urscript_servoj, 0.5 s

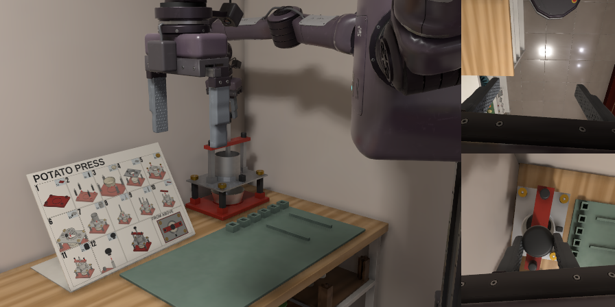R joints 100 52 -123 22 -84 12 -9, 473 -692 324, -8 -22 -97, -93 36 0, 42. L joints 167 51 -144 124 -81 41 -165, 377 279 482, 0 0 -100, -78 62 0, 110. Torso joints 930. Base. Camera 232 876 615, 14 -96 -26, -99 -14 -1
servoj([1.7433, 0.9008, -2.1408, 0.3818, -1.4644, 0.2103, -0.1528]) # right
rq_move(157) # right
servoj([2.9107, 0.8976, -2.5052, 2.1565, -1.4183, 0.7089, -2.8723]) # left
rq_move(0) # left
set_torso([0.930])
set_base([0.000, 0.000, 0.0000])

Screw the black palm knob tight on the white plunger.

servoj([1.7153, 0.7772, -2.5194, 0.2796, -1.4166, 0.5981, 0.0344]) # right
rq_move(122) # right
servoj([2.9188, 0.8941, -2.5086, 2.1553, -1.4188, 0.7157, -2.8744]) # left
set_torso([0.928])
set_base([0.000, 0.000, -0.0001])
